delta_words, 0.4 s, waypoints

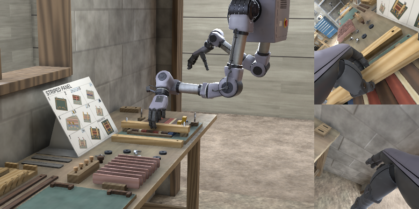R 249 360 2855, 0 100 0, -88 0 47, 96, tips 15 -12 123, 26 105 124, 5 106 125, -16 106 122, -40 102 103. L -7 536 2147, 0 100 0, 31 0 95, 30, tips 15 -25 124, 23 -70 125, 5 -70 125, -12 -42 56, -28 -40 51. Base. Camera 597, 0 20 98, 100 -1 0

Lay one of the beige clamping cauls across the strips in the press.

R right 0t500500500i500500500r500500500 L right 0 open 5t500503500i500496500m500496500r500500501l500501500 B500500500
